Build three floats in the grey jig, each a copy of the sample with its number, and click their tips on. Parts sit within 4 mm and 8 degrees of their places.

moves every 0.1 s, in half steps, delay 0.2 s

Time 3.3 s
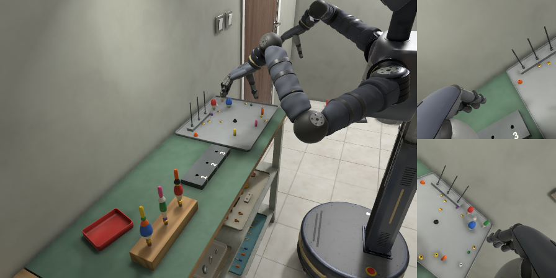C533 R588611595500600500408500538096t515488623i521606624m504606625r487607622l472604602e653582653 L525620512500600500592500462096t515512623i521394624m504394625r487393622l472396602e568614436

hold
L496502495499496503500
L489504487498490507500
L482510477495484510500
L472514467492478515500
L468516462492474520500
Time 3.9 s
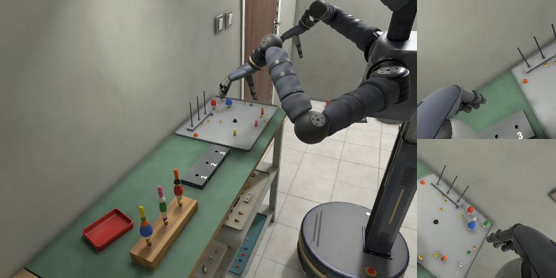C533 R588611595500600500408500538096t515488623i521606624m504606625r487607622l472604602e653582653 L523621509496600498595503469096t515512623i521394624m504394625r488393622l472396602e569614435

L466516463492472520500
L466516463492470520500
L466516463492470520500
L467516465492472520500
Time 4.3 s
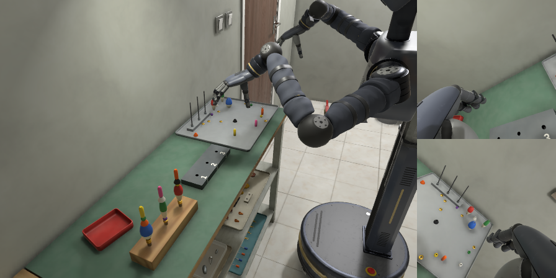C533 R588611595500600500408500538096t515488623i521606624m504606625r487607622l472604602e653582653 L515625500482598489598516489096t515512623i521394624m504394625r487393622l472396602e570615433

L466516463489472518500
L466516463489472518500
L464518464489472518500
L464518464489472518500
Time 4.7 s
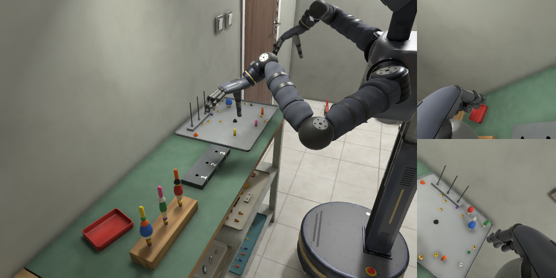C533 R588611595500600500408500538096t515488623i521606624m504606625r487607622l472604602e653582653 L507628491472593477595530509096t515512623i521394624m504394625r487393622l472396602e571617433

L464518464487472517500
L464518462486470515500e491506518
L464518464486470515500e490504520
L462516464484472516500e490504520
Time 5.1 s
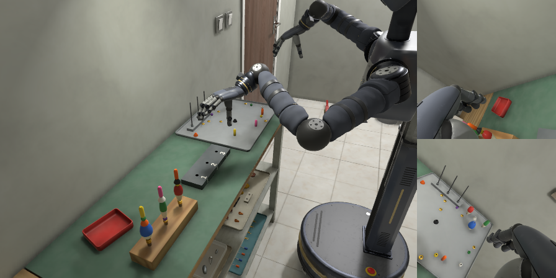C533 R588611595500600500408500538096t515488623i521606624m504606625r487607622l472604602e653582653 L498632482467587462586544526096t515512623i521394624m504394625r487393622l472396602e569619436

L462518464484472514500
L462518464483472512500
L462518464481472513500
L462518464481472513500
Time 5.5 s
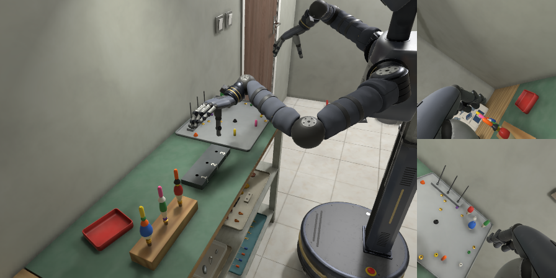C533 R588611595500600500408500538096t515488623i521606624m504606625r487607622l472604602e653582653 L490635473469577445574556537096t515512623i521394624m504394625r488393622l472396602e567621441

L462518464483472512500
L462518464482472510500
L462518464480472511500
L462518464481472513500
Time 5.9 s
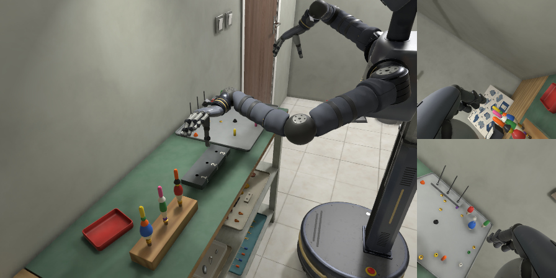C533 R588611595500600500408500538096t515488623i521606624m504606625r487607622l472604602e653582653 L482639464477566429559568543096t515512623i521394624m504394625r488393622l472396602e564623451

L461518465483474512500
L467516471486478509500
L478512478489484506500
L489506487493492504500
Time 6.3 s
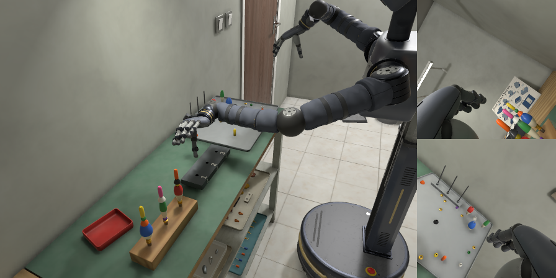C533 R588612595500600500408500538096t515488623i521606624m504606625r487607622l472604602e653582653 L474642456488554417544578544096t515512623i521394624m504394625r488393622l472396602e561624467

hold
hold
hold
hold
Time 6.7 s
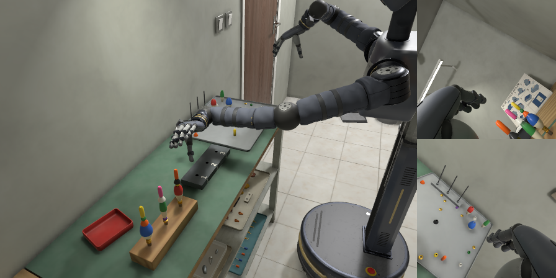C533 R588611595500600500408500538096t515488623i521606624m504606625r487607622l472604602e653582653 L473643455490551415541580543096t515512623i521394624m504394625r488393622l472396602e560624473

R500496500 L498496501
R500484500e500484500 L500482500e499478504
R502466499e500466500 L500466500e499462503
R502454499e502456499 L502454499e498454501
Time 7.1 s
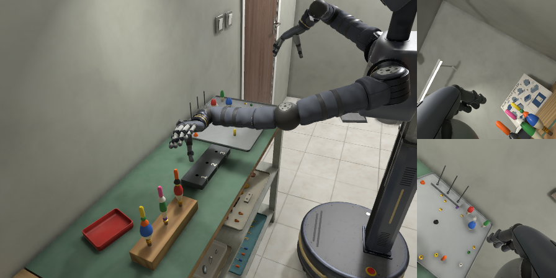C533 R588610595500600500408500538096t515488623i521606624m504606625r487607622l472604602e652581653 L472641455490551415541580543096t515512623i521394624m504394625r488393622l472396602e560622473

R502448499e499452498 L502448499e499454496
R500446500e499452498 L502446499e499452496
R500452500e500456500 L500454500e500454500
R500456500e500456500 L500456500e499456503
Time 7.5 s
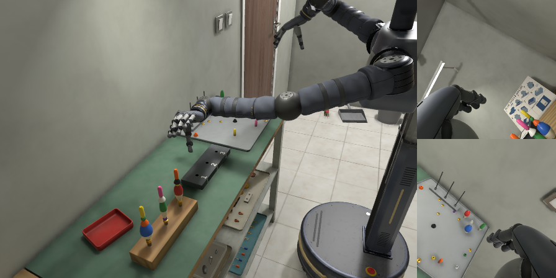C533 R588598595500600500408500538096t515488623i521606624m504606625r487607622l472604602e652570653 L473630455490552415541580544096t515512623i521394624m504394625r488393622l472396602e560612472

R500460500e500456500 L500458500e499456503
R500460500e500458500 L500460500e499458503
R502466499e501462502 L500466500e499462504
R500480500e501474502 L500480500e500474506
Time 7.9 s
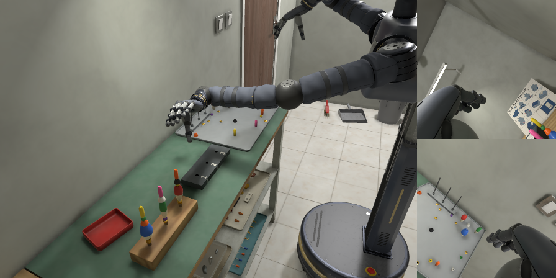C533 R588589595500600500408500538096t515488623i521606624m504606625r487607622l472604602e652560653 L472621455490552415541580544096t515512623i521394624m504394625r488393622l472396602e560602472

R500494500
hold
L500498500
hold
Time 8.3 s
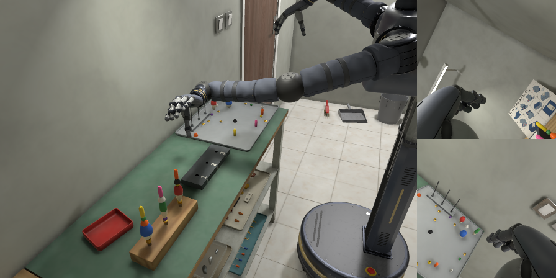C533 R588587595500600500408500538096t515488623i521606624m504606625r487607622l472604602e652557653 L472618455490552415541580544096t515512623i521394624m504394625r488393622l472396602e560599473

L502498499
B500500502
B501500509
B502500520
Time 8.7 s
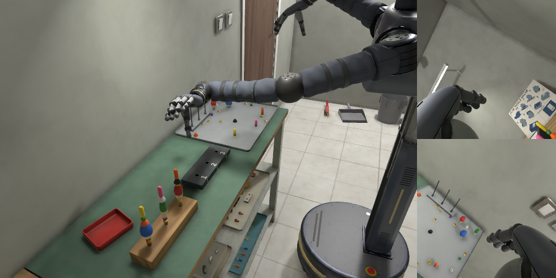C533 R588587595500600500408500538096t515488623i521606624m504606625r487607622l472604602e652557653 L473618454490552415541580544096t515512623i521394624m504394625r488393622l472396602e560599473

L499502496 B503500531
B504500540
L500502494500498500500 B505500549
R499498496 B506500557
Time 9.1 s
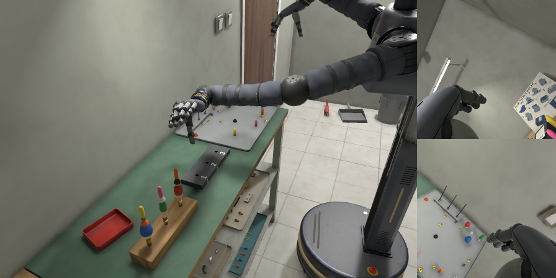C533 R581587587500600500405500530096t515488623i521606624m504606625r487607622l472604602e640557651 L478618437497551414537580547096t515512623i521394624m504394625r488393622l472396602e564599463

B507500564
L500498498 B507500570
R500500498 L502500496 B507501574
B508501577
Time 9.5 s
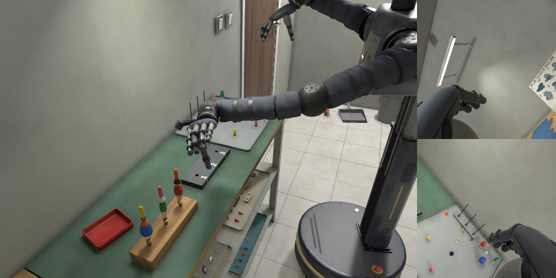C533 R567586568500600500401500511096t515488623i521606624m504606625r487607622l472604602e612557641 L495618401515551415527580553096t515512623i521394624m504394625r488393622l472396602e574599443

B508501577
B508501577
B508501575
B507501572
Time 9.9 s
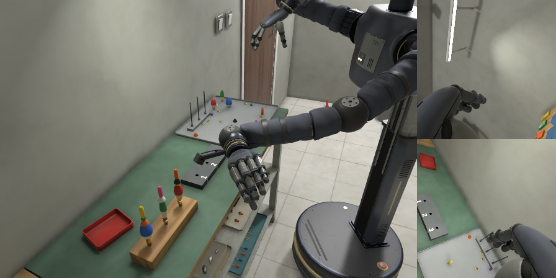C533 R555586541500600500401500487096t515488623i521606624m504606625r487607622l472604602e582557623 L526618361534551421513580558096t515512623i521394624m504394625r488393622l472396602e593599421

B507501567
B506500560
L499498502 B505500553
B505500545
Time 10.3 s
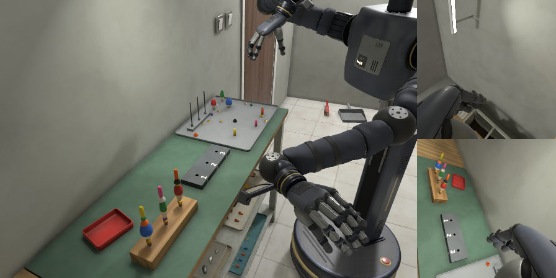C533 R551586515500600500406500466096t515488623i521606624m504606625r487607622l472604602e559557602 L560618334550552430501580560096t515512623i521394624m504394625r488393622l472396602e612599406

B504500536
R498500504 L496498503 B502500525
B501500515
L498498503
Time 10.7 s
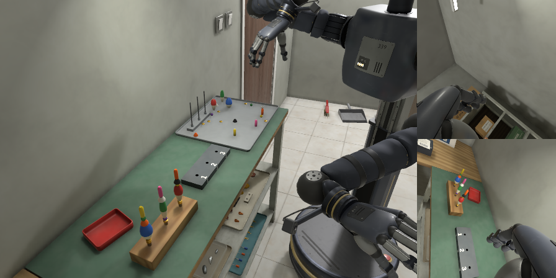C533 R550587501500600500410500456096t515488623i521606624m504606625r487607622l472604602e549557588 L580618322558552437494580560096t515512623i521394624m504394625r488393622l472396602e624599401

L498498503500500500500
hold
hold
hold
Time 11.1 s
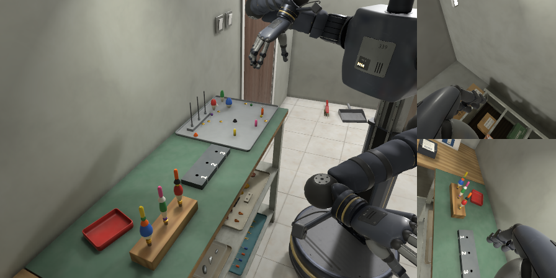C533 R550586501500600500411500455096t515488623i521606624m504606625r487607622l472604602e549557587 L581618322558552437494580560096t515512623i521394624m504394625r488393622l472396602e624599401

L503500499
hold
R501500503
hold
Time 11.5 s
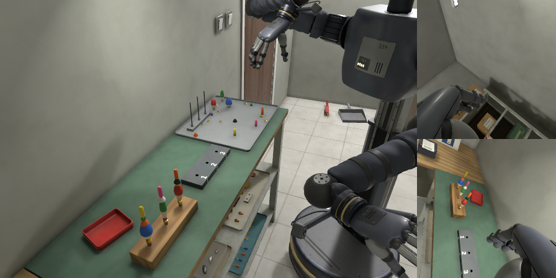C533 R550586501500600500411500455096t515488623i521606624m504606625r487607622l472604602e549557587 L581618322558552437494580560096t515512623i521394624m504394625r488393622l472396602e624599400

hold
E496501
E476503
E445508
E412513
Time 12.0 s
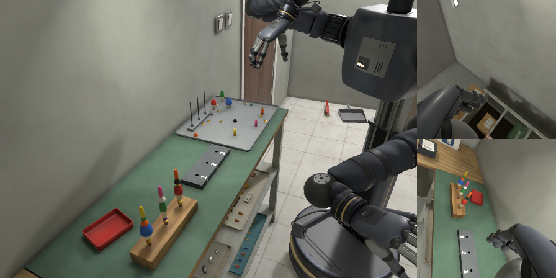C533 R550587501500600500411500455096t515488623i521606624m504606625r487607622l472604602e549557588 L581618322558552437494580560096t515512623i521394624m504394625r488393622l472396602e624599400

E390516
E384517
E397515
E427510
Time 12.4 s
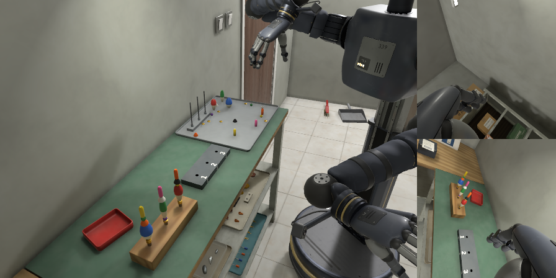C533 R550587501500600500411500455096t515488623i521606624m504606625r487607622l472604602e549557588 L581618322558552437494580560096t515512623i521394624m504394625r488393622l472396602e624599400

hold
hold
hold
hold
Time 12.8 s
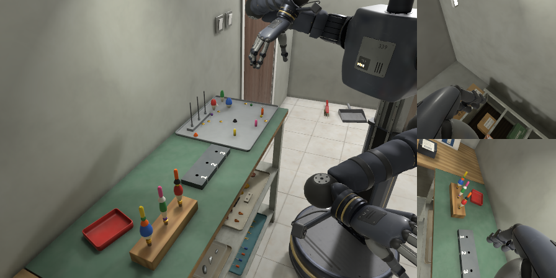C533 R550587501500600500411500455096t515488623i521606624m504606625r487607622l472604602e549557588 L581618322558552437494580560096t515512623i521394624m504394625r488393622l472396602e624599400

hold
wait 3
R504502497497500496500
R511506492496498491500
R518512489494496487500
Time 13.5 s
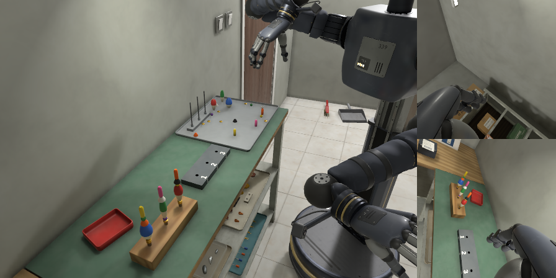C533 R550587501500600500411500455096t515488623i521606624m504606625r487607622l472604602e549557588 L581618322558552437494580560096t515512623i521394624m504394625r488393622l472396602e624599400

R525514483489496482500
R533516480485496474500
R542516474484496466500
R550512473481496461500
